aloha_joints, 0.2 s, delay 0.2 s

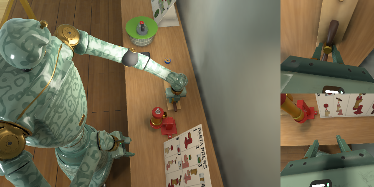R joints 46 34 -73 126 52 -97 -97, 403 -57 176, 50 26 -82, 46 -89 0, 60. L joints 59 22 -60 34 84 -85 -38, 565 328 35, -1 0 -100, 94 33 -1, 31. Torso joints 409. Camera 533 -356 1198, -13 50 -85, 97 24 -1
[1.027, 0.392, -1.039, 0.587, 1.467, -1.488, -0.670, 0.29, 0.802, 0.588, -1.283, 2.194, 0.906, -1.687, -1.689, 0.54, 0.409]

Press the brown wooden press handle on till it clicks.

[1.026, 0.420, -1.035, 0.652, 1.479, -1.530, -0.625, 0.14, 0.802, 0.588, -1.283, 2.195, 0.906, -1.688, -1.688, 0.54, 0.409]
